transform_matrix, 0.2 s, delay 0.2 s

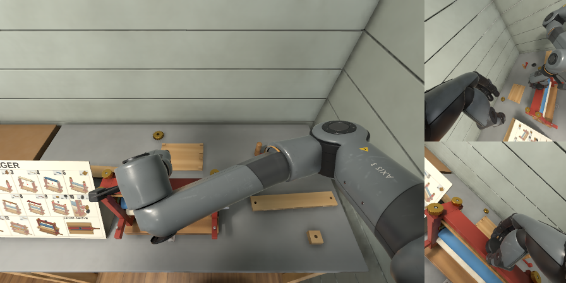R 389 141 292, 0 1 -100, 99 15 1, 31, tips 16 23 123, 26 70 125, 6 70 124, -14 42 56. L 376 349 608, 1 0 -100, -82 57 -1, 37, tips 17 -20 124, 26 -74 125, 6 -74 125, -13 -40 67. Base. Head 0 50. Camera 128 -1 771, 64 0 -77, 0 -100 0
right matrix: -0.151 0.988 0.004 0.389 0.988 0.151 0.006 0.141 0.005 0.005 -1.000 0.292; gripper: 0.031; thumb: 0.016 0.023 0.123; index: 0.026 0.070 0.125; middle: 0.006 0.070 0.124; ring: -0.014 0.042 0.056
left matrix: -0.574 -0.819 0.011 0.376 -0.819 0.574 -0.004 0.349 -0.003 -0.011 -1.000 0.608; gripper: 0.037; thumb: 0.017 -0.020 0.124; index: 0.026 -0.074 0.125; middle: 0.006 -0.074 0.125; ring: -0.013 -0.040 0.067
base: 0.000 0.000 0.000
head: -0.002 0.881

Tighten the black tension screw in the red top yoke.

right matrix: -0.154 0.988 0.000 0.387 0.988 0.154 0.001 0.143 0.001 0.000 -1.000 0.292; gripper: 0.037; thumb: 0.015 0.019 0.123; index: 0.026 0.075 0.125; middle: 0.006 0.074 0.125; ring: -0.013 0.042 0.056
left matrix: -0.574 -0.819 0.014 0.376 -0.819 0.574 -0.005 0.350 -0.004 -0.014 -1.000 0.608; middle: 0.006 -0.074 0.124
base: 0.000 0.000 0.001
